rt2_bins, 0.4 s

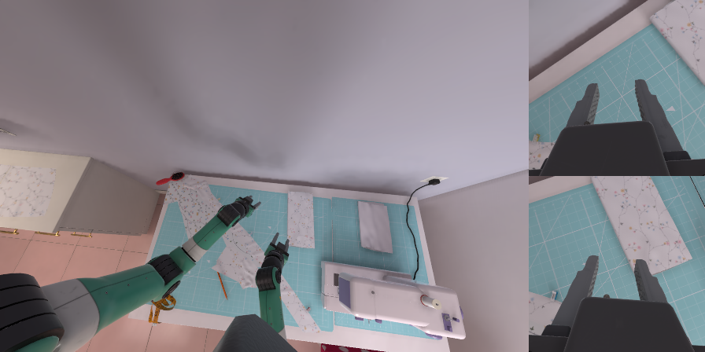R 309 -13 221, 55 9 -83, 10 -99 -4, 40. L 367 187 221, 51 1 -86, 3 -100 0, 40. Base. Camera 244 34 1032, 29 22 -93, 61 -79 0

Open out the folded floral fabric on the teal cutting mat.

0 128 128 128 128 128 128 128 128 128 128 128 128 128 128 169 145 87
